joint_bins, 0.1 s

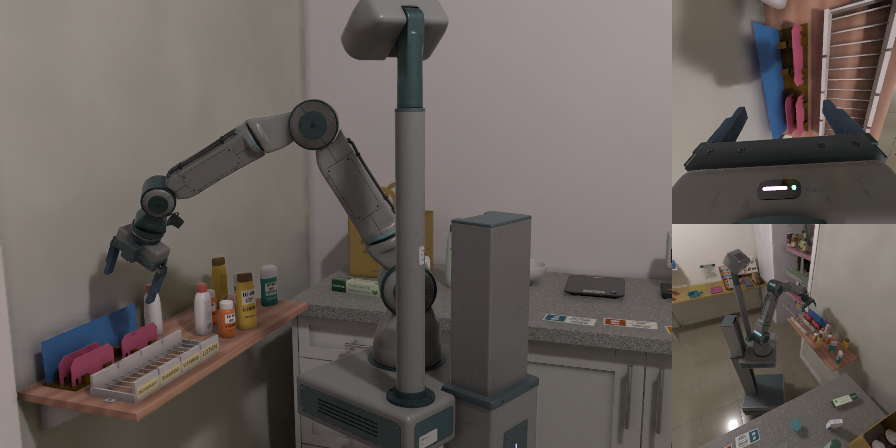R joints -46 23 -1 97 -23 38 -52, 523 383 1120, 46 11 -88, -81 -35 -47, 110. Torso joints 572. Base. Camera -866 1088 1501, 71 -68 -17, -69 -72 -2

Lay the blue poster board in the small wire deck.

124 131 127 126 132 127 129 255 128 128 128 128
